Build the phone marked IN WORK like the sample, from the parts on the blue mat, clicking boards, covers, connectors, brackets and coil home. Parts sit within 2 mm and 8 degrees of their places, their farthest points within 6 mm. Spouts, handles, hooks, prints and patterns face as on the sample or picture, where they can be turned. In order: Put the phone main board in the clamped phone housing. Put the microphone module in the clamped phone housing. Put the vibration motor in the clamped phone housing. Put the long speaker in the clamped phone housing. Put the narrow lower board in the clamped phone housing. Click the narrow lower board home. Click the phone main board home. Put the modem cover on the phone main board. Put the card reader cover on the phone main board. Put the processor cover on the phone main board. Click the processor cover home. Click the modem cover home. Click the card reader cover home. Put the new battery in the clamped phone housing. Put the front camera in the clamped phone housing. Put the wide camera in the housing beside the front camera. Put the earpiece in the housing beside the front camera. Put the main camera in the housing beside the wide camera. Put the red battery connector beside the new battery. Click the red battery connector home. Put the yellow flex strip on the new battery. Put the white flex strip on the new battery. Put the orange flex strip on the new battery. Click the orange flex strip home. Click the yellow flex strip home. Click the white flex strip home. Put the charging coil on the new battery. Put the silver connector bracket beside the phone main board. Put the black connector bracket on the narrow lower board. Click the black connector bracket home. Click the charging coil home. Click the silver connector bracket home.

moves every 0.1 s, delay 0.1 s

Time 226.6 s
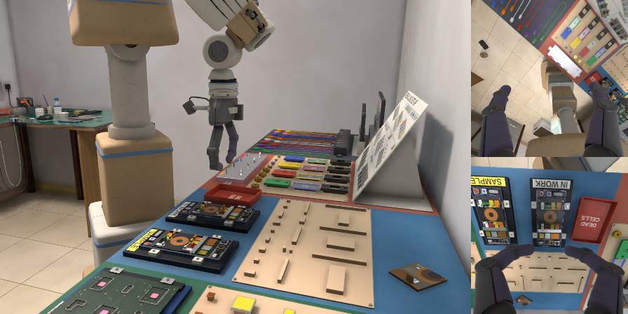C515 R494558444500600500531500595045t500469630i500531630e493477394 L506466573500600500543500410126t500575646i500426647e453390592

hold
hold
hold
hold
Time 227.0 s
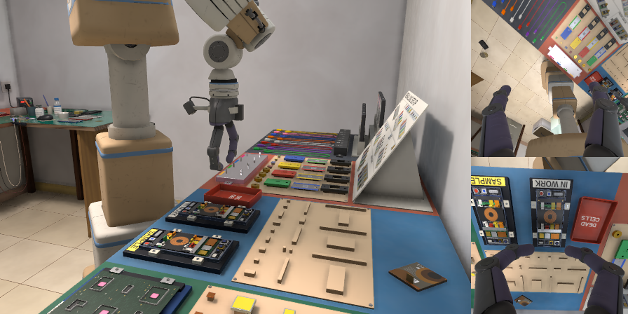C515 R494558444500600500531500595045t500469630i500531630e493477394 L506466573500600500543500410126t500575646i500426647e453390592

hold
hold
hold
hold
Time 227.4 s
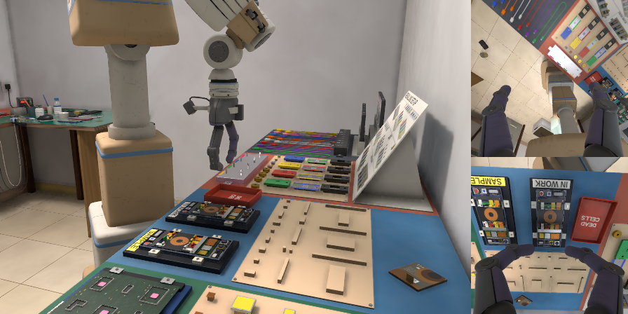C515 R494558444500600500531500595045t500469630i500531630e493477394 L506466573500600500543500410126t500575646i500426647e453390593

done
